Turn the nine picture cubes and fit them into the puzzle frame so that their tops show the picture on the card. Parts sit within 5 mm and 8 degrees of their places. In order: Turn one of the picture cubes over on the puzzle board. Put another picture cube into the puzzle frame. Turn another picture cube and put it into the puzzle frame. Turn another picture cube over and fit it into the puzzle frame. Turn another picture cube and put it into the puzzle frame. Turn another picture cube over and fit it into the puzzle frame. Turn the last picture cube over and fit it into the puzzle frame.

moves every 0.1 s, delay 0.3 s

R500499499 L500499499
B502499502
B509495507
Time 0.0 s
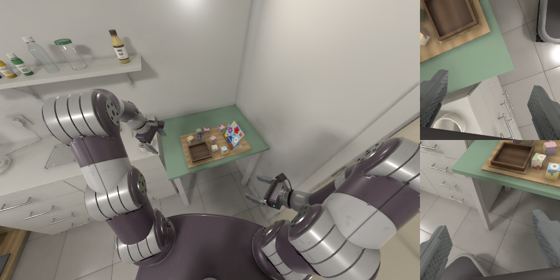C549 R549650313436557551562498579094e580548278 L440635362524596513478519404094e445541300

B519489513
B528484520
B536480526
B544476532
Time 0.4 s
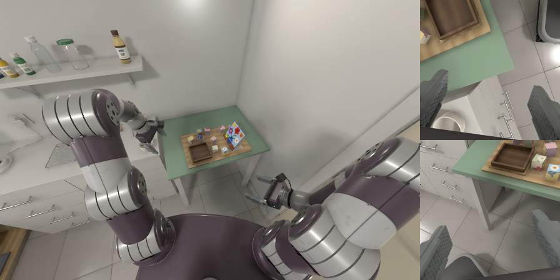C549 R550650314436557551562498579094e580548278 L441635363524596514478519404094e446541301

B551472537
B556470541
B559469543
B561467544
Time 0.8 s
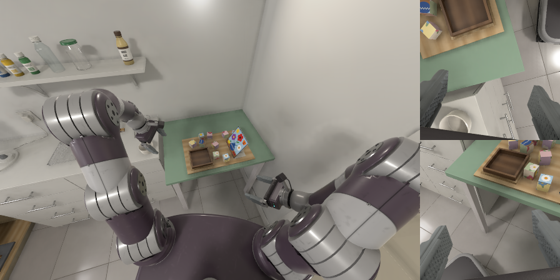C549 R549650314436557551562498579094e578548275 L441635363524596513478519404094e444541299

B561467544
B560468543
B558469542
B553471539
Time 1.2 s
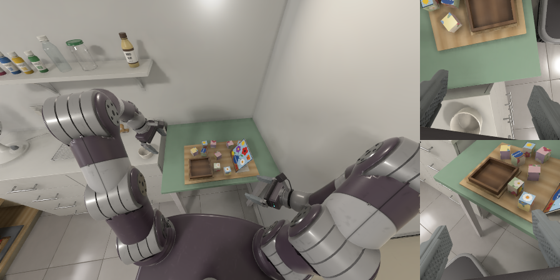C549 R549650313436557551562499579094e578548274 L440635362524596513478519404094e444541298

B547474535
B540478529
B532482523
B524487517
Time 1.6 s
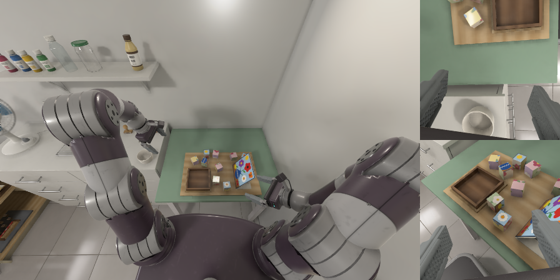C549 R549650313436557551562499579094e578548274 L440635362524596513478518404094e444541298

B515492511
hold
hold
hold
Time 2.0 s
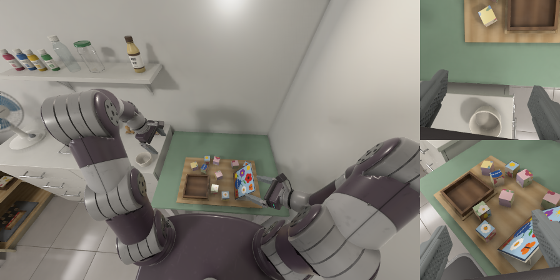C549 R549650313436557551562499579094e578548275 L440635362524596513478519404094e444541298

hold
hold
hold
hold
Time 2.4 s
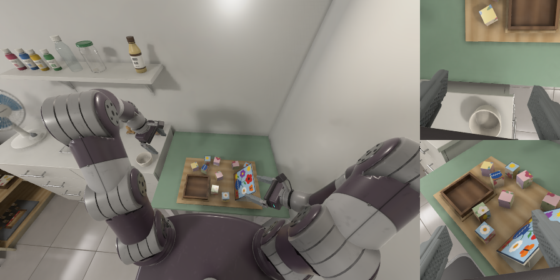C549 R549650313436557551562498579094e580548278 L441635362524596513478519404094e446541300

hold
R503499509497503497493 L512507491501500499495
R506499520494506495488 L526516485501499499490
R506498523492509493500 L536522481502498497500
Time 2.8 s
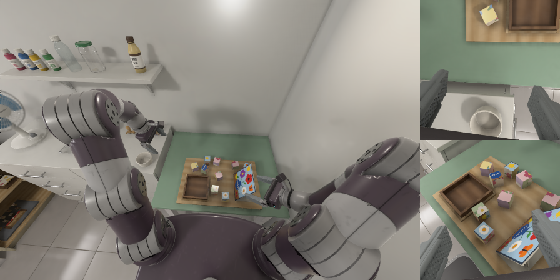C549 R549650313436557551562499579094e579548277 L440635362524596513478519404094e445541300

R506498520491511492495 L540524479503497495494
R505497518491513492500 L541525477503496493500
R505497517492514492495 L541524476502496493494
R505498518492514493500 L542525476502496493500
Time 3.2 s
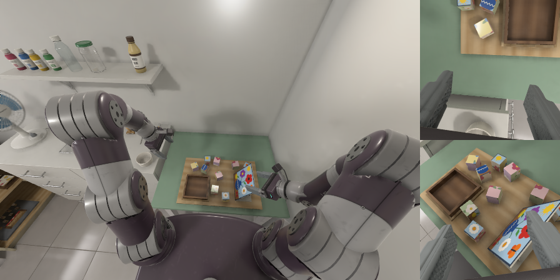C549 R551650321446567551569501573077e573545279 L452643356526595516480521404078e448540299

R506498520492515494494 L542525476501496493494
R506498521492515496500 L541526476499496494500
R506498522492516498500 L541525477498496494500
R506498524493516501500 L542525477497496494500
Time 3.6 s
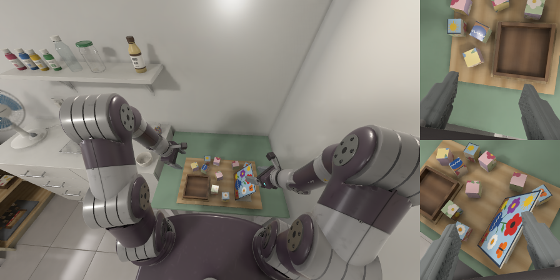C549 R554650329464579550582501558066e564540277 L470654347534592520488526404066e453541299

R506498524494515504500 L542525477496497495500
R507498524494514507500 L543526477494497495500
R507498524494514509500 L543525477493497495500
R507498523494513510500 L543525477491498496500
